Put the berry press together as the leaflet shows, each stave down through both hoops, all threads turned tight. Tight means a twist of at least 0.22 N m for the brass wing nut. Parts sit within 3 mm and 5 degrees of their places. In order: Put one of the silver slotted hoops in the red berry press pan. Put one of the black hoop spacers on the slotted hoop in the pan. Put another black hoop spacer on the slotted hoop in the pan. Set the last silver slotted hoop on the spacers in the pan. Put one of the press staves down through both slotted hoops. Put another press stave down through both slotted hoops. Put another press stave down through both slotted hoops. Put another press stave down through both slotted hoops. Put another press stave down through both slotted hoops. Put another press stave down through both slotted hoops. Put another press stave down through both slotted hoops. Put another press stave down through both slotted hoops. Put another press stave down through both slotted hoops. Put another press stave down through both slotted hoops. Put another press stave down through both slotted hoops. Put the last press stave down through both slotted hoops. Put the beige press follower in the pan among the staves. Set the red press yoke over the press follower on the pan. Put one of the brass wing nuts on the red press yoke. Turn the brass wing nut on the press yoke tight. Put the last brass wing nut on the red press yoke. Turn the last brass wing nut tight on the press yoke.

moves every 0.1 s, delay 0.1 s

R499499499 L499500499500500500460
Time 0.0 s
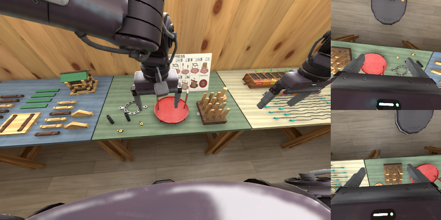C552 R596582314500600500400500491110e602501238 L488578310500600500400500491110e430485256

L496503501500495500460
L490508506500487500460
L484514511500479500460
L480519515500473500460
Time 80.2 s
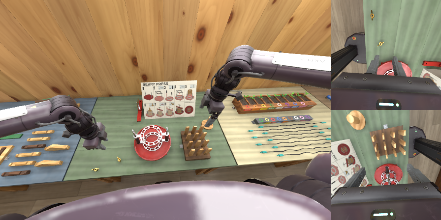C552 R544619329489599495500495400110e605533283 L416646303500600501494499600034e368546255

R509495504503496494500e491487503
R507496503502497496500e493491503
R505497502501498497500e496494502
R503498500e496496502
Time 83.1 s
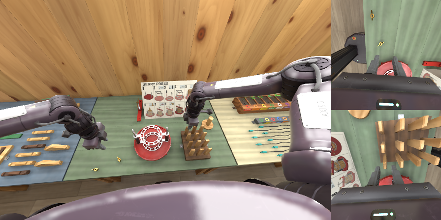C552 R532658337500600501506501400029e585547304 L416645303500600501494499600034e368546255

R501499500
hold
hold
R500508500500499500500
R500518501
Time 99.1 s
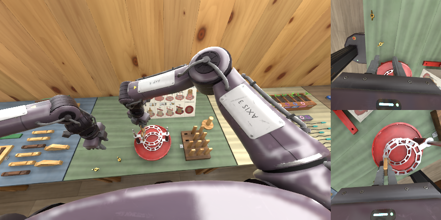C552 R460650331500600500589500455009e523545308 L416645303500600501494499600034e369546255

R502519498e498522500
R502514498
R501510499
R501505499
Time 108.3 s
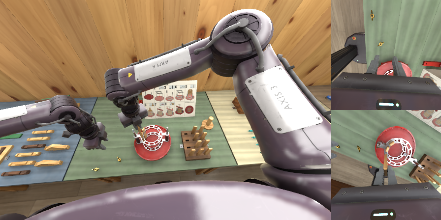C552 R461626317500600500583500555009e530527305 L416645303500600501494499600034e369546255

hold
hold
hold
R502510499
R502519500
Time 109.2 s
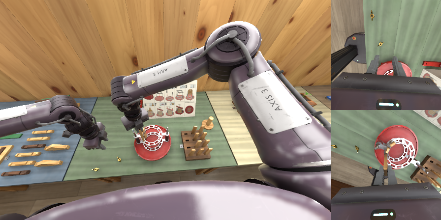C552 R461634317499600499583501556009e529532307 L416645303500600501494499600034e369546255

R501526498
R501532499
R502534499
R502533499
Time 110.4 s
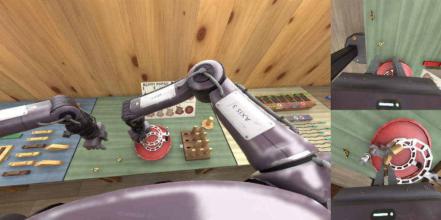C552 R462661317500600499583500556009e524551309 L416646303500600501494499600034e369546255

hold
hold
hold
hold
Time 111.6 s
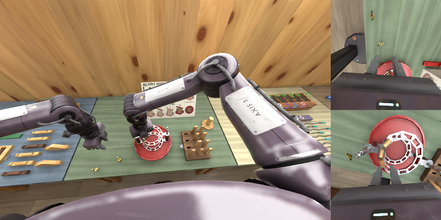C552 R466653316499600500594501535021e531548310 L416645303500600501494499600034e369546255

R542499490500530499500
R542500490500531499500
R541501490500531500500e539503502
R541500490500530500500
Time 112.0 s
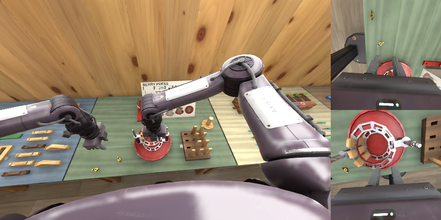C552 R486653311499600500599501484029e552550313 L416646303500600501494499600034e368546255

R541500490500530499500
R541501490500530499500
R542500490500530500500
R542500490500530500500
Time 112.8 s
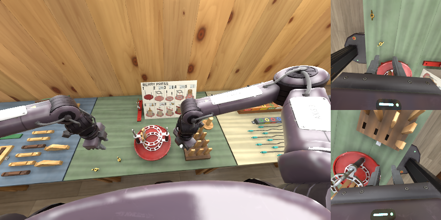C552 R519654304500600501552501414029e583553305 L416645303500600501494499600034e368546255

R538502491499529500500
R532505492500526500500
R520510494500518500500
R509512497500510500500
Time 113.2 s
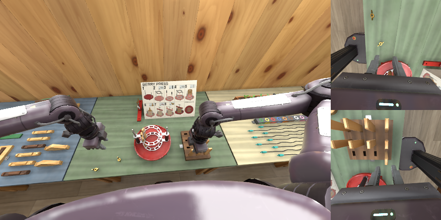C552 R534656300500600500511500401029e600555294 L416645303500600501494499600034e367546255

R502508499500505499500
hold
hold
R501500499
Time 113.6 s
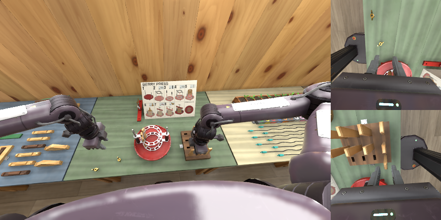C552 R535658300501600500506500400029e600556293 L416645303500600501494499600034e368546255

hold
R501501499
R500509499500499501500
R500517500e496506503
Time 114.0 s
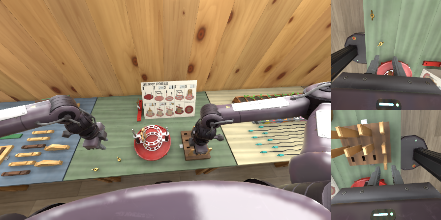C552 R535660300500600500507500400029e600557294 L416645303500600501494499600034e368546255

R500519499
R500516500
R500510499
hold
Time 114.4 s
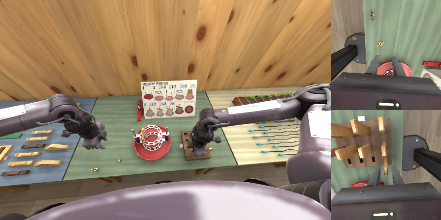C552 R535666300500600500507500400029e599559295 L416645303500600501494499600034e368546255

hold
R501499499501500500471
hold
R500499499500500500500
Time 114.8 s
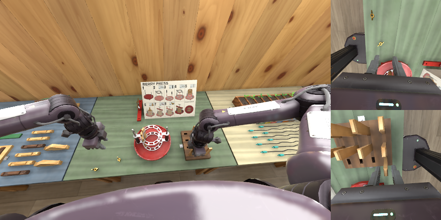C552 R535667300500600501507501400029e599560295 L416645303500600501494499600034e368546255

hold
hold
hold
R501498499
R501486499
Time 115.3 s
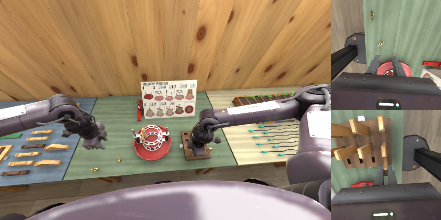C552 R535666300500600500507500400009e599560295 L416645303500600501494499600034e368546255

R500474499
R500470499
R501470499
R500465500e503482497
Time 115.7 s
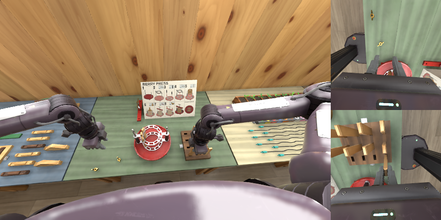C552 R535656300500600501507501400009e601554293 L416645303500600501494499600034e368546255

R498459500500499500500e502478497
R495454501e500475498
R491450503499498500500e494466500
R486449506499497500500e485454502
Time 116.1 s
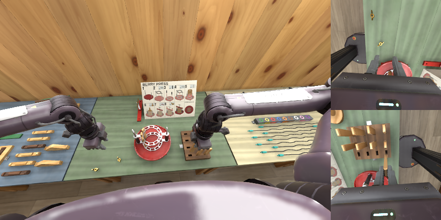C552 R533638301499600501508501400009e601543291 L416645303500600501494499600034e368546255

R481452509500496500500e478451502
R475456512500494500500e474458504
R469460514500493500500e469461505
R464467517500492500500e464468508
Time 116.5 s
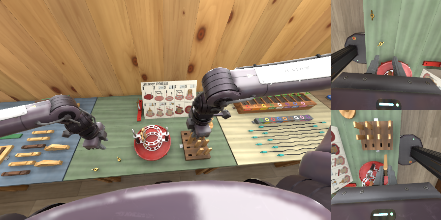C552 R525619305500600500514500401009e594527292 L416645303500600501494499600034e368546255

R461473520500492500500e461479512
R459481521500492500500e460487514
R461488519500491501500e460492513
R468494516500492501500e467496510
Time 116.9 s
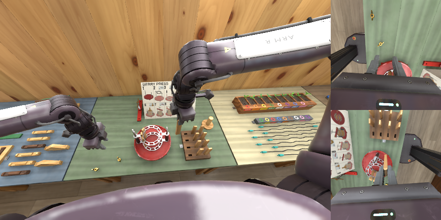C552 R508607314500600500526500403009e578516297 L416645303500600501494499600034e368546255

R473496513501494501500
R470498514501494501500
R464499518500492500500
R458503521500491500500
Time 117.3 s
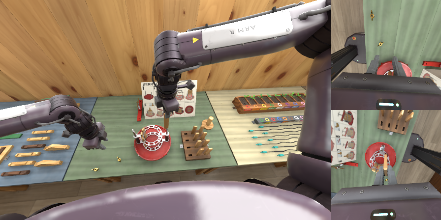C552 R492605323500600500538500408009e558515302 L416645303500600501494499600034e368546255

R455507523501490500500
R456514522501490501500e448510503
R460521520501491501500e451516502
R472529515501494501500e463525505
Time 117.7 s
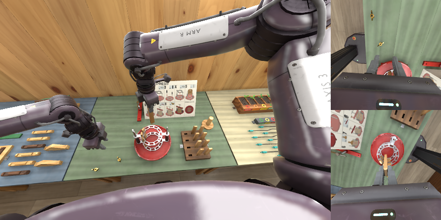C552 R475609332500600499550499413009e542518303 L416645303500600501494499600034e369546255

R483534509500496501500
R493531504
R500523501
R502511498501500500500
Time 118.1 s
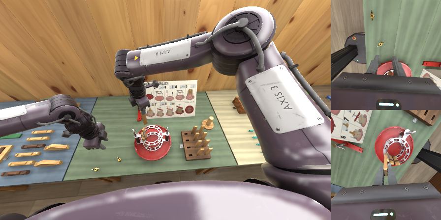C552 R466622337500600499556499417009e531527305 L416645303500600501494499600034e369546255

R502502498
hold
hold
R502510499
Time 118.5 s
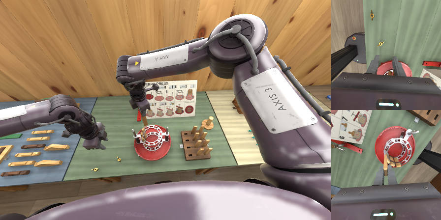C552 R465625337500600500556500417009e530529306 L416645303500600501494499600034e368546255

R502520499
R502522499
R501518500
R501517499
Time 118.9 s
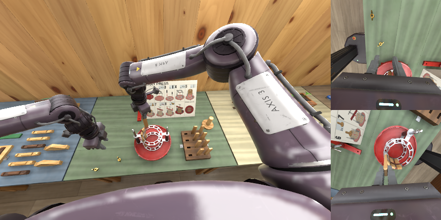C552 R465632337500600500556500417009e529533307 L416645303500600501494499600034e369546255

R502519498
R502526498
R501532499
R501534499
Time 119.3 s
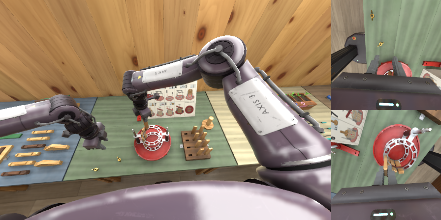C552 R466642337500600500556500417009e528539308 L416645303500600501494499600034e368546255

R501533499e494528502
R502527499e496528501
R502520498e498525500
R501514498
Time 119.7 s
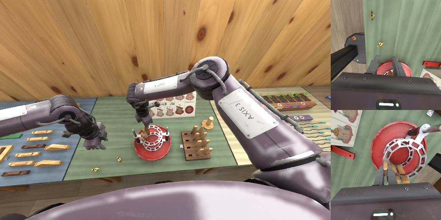C552 R466656337500600500556500417009e526550309 L416645303500600501494499600034e369546255

R502510499
R502505499
hold
hold
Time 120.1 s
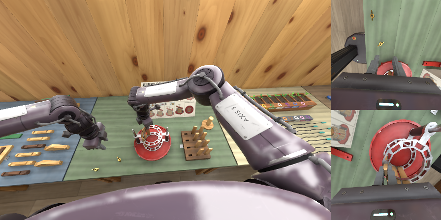C552 R465661337500600500556500417009e525555309 L416645303500600501494499600034e368546255

R501501499
hold
hold
R501499499
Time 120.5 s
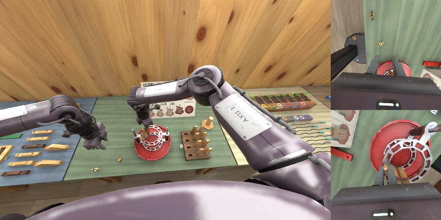C552 R465661337500600500556500417009e525555309 L416645303500600501494499600034e368546255

hold
hold
hold
R501499499500500500512
hold
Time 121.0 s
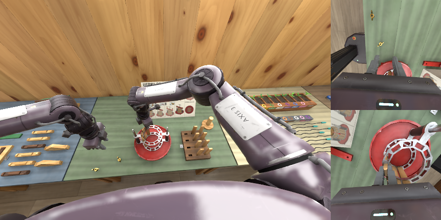C552 R465661337500600500556500417009e525555309 L416645303500600501494499600034e368546255

hold
hold
hold
R502491498
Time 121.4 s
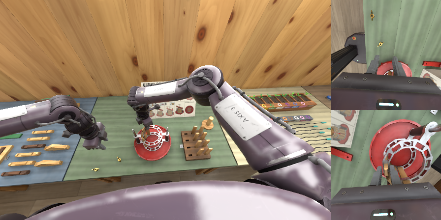C552 R465661337500600500556499417021e525555309 L416645303500600501494499600034e369546255

R503482498
R506471498500501500500
R510463499500502500500
R521464500500504500500
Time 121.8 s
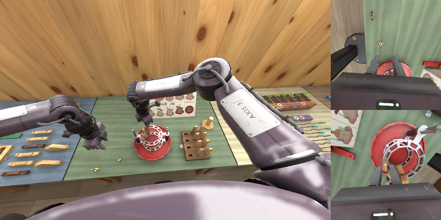C552 R467652337500600500555500417021e528551310 L416645303500600501494499600034e369546255

R533472500500506500508
R545485500500508500500
R553497500500510500500e545492503
R556504500500511500500
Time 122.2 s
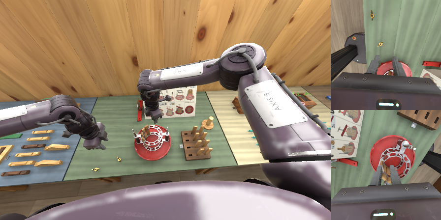C552 R485642337500600500544500410029e548541312 L416645303500600501494499600034e368546255

R555505500499510500500
R555506500499510500500
R555506500500510500500
R555506500500510500500e543500489
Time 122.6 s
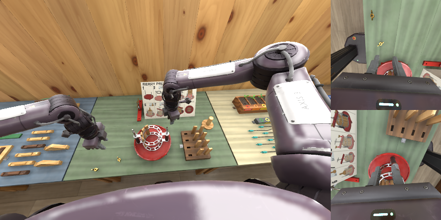C552 R506644337500600500531500405029e564541310 L416645303500600501494499600034e368546254

R555505501500511500500e538499487
R555506501500511500500
R555507500500510500500
R550512500500509499500
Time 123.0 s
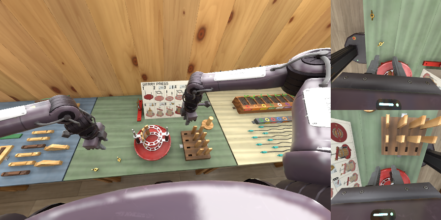C552 R532648338499600500514500401029e588543302 L416645303500600501494499600034e368546255

R542519500500507499500
R527523500500505500500
R511522499
R503514499
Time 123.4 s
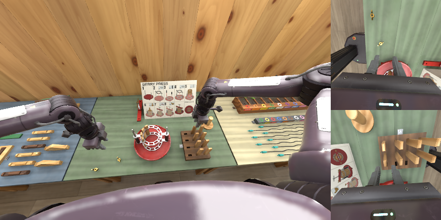C552 R544656338499600500506500400029e593546298 L416645303500600501494499600034e367546255

hold
hold
hold
R500508499
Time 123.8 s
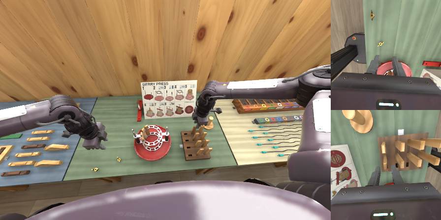C552 R545658338500600500506500400029e594548298 L416645303500600501494499600034e368546255

R499517500501500499500
R499519500
R499516500
R500509499
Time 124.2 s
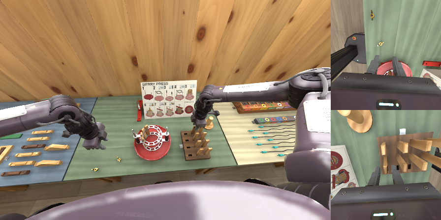C552 R544665338501600500506500400029e592551300 L416645303500600501494499600034e368546255

hold
hold
R501499499500500500471
hold
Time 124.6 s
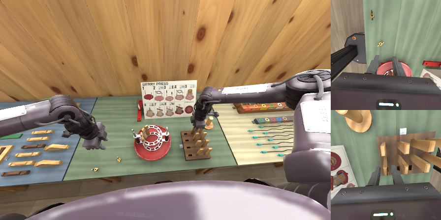C552 R544667338501600501506501400029e591553301 L416645303500600501494499600034e368546255

hold
hold
hold
hold
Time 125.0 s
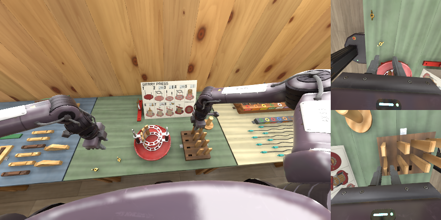C552 R544667338501600500506500400013e591553300 L416645303500600501494499600034e368546255

hold
hold
R500497499
R500485499
R500473499
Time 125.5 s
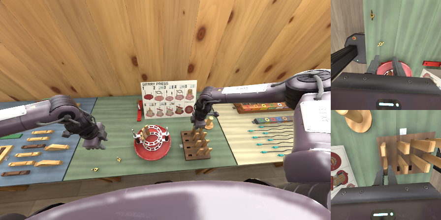C552 R544666338501600500506500400009e592552300 L416645303500600501494499600034e368546255

R501469499
R501468499
R499462498e502482496
R497456497500501500500e502480495
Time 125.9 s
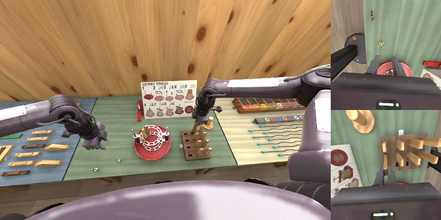C552 R544654338501600501506501400009e594547298 L416645303500600501494499600034e368546255

R493451496500502500500e502479494
R488448495499503500500e498478496
R482448493499503500500e492477499
R476451491500504500500e487471500
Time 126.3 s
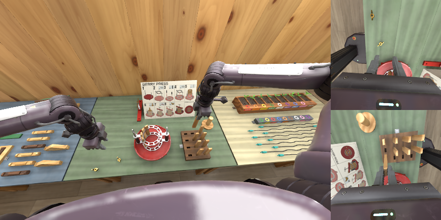C552 R540630337500600500503500400009e595535294 L416645303500600501494499600034e368546255

R469456488500506500500e479466502
R463461486499507500500e473466503
R458469483499508500500e468469504
R454476482500509500500e466477507
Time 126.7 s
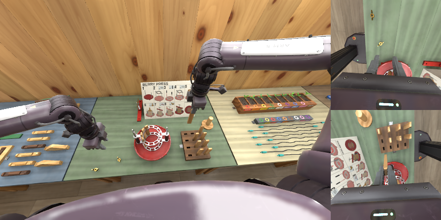C552 R528614333500600500495500400009e588524295 L416645303500600501494499600034e368546255

R452484482500509500500e464487511
R450490481500510501500e460489510
R449495481500510501500e457488507
R449497481500510501500e456494508
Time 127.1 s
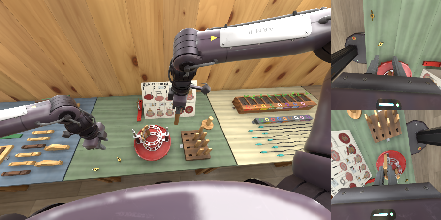C552 R507606326501600500481500402009e573515298 L416645303500600501494499600034e368546255

R449501480500510501500e456502510
R450506480500510500500e455507510
R452513481500510500500e454512509
R456520483500509501500e456516507
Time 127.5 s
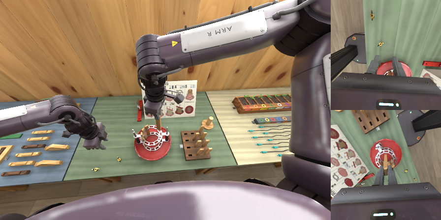C552 R484607318501600500466501406009e553515302 L416645303500600501494499600034e368546255

R466529487500507501500e463520507
R477535490500505501500e472522507
R489531494
R498523498
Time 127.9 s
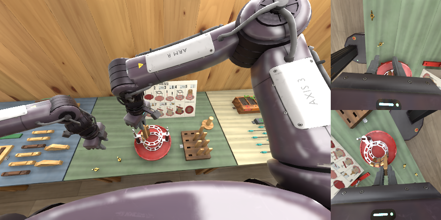C552 R468619312501600500456500410009e537523305 L416645303500600501494499600034e369546255

R502512499
R502503499
hold
hold
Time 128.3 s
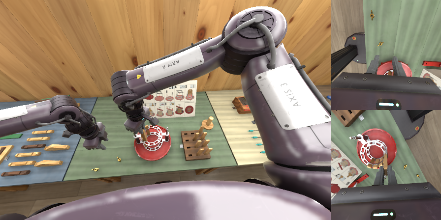C552 R467626312500600500456500410009e535526306 L416645303500600501494499600034e368546255

R502509499
R502519499
R502522500
R502519500
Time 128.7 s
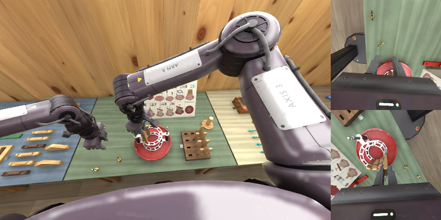C552 R467630312500600500456500410009e535529307 L416645303500600501494499600034e369546255

R502518498
R502519498
R501525499e490514501
R501532499
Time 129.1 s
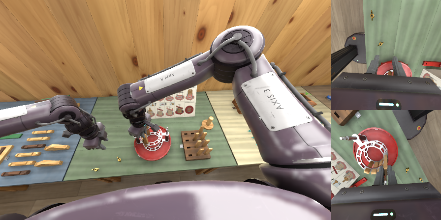C552 R467639312500600500456500410009e533534308 L416645303500600501494499600034e368546255

R501535499
R501533499
R502527499
R502520499
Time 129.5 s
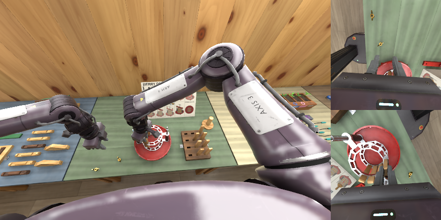C552 R467655312500600500456500410009e529545309 L416645303500600501494499600034e369546255

R501514499
R501511498
Re494501498
R501501499
